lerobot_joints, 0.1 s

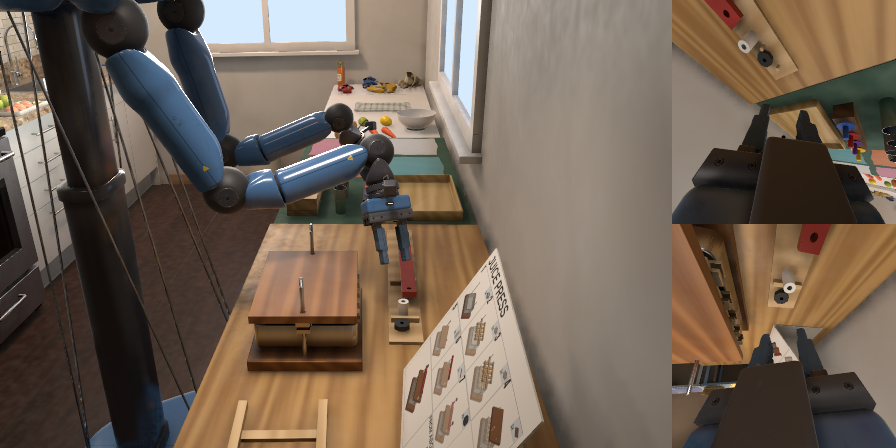R joints -14 21 86 -31 -102 -103, 581 -209 156, 16 -48 -86, 95 32 0, 36. L joints -2 6 107 -12 -85 -136, 562 244 157, 46 19 -87, -65 74 -18, 40. Torso joints 776. Base. Camera 512 -1317 709, -4 92 -40, 100 3 -3
{"right_j1.pos": -13.6, "right_j2.pos": 20.9, "right_j3.pos": 85.6, "right_j4.pos": -30.8, "right_j5.pos": -101.8, "right_j6.pos": -102.9, "right_grip.pos": 38, "left_j1.pos": -2.1, "left_j2.pos": 5.5, "left_j3.pos": 107.1, "left_j4.pos": -12.1, "left_j5.pos": -85.2, "left_j6.pos": -135.9, "left_grip.pos": 43, "t1.pos": 776.2, "forward.pos": 0.0, "left.pos": 0.0, "turn_left.pos": 0.0}

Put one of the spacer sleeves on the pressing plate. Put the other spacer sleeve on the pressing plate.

{"right_j1.pos": -13.7, "right_j2.pos": 22.3, "right_j3.pos": 80.3, "right_j4.pos": -30.5, "right_j5.pos": -99.5, "right_j6.pos": -98.5, "right_grip.pos": 38, "left_j1.pos": -5.5, "left_j2.pos": 7.8, "left_j3.pos": 101.2, "left_j4.pos": -13.5, "left_j5.pos": -82.0, "left_j6.pos": -137.9, "left_grip.pos": 43, "t1.pos": 776.2, "forward.pos": 0.0, "left.pos": -0.1, "turn_left.pos": 0.0}
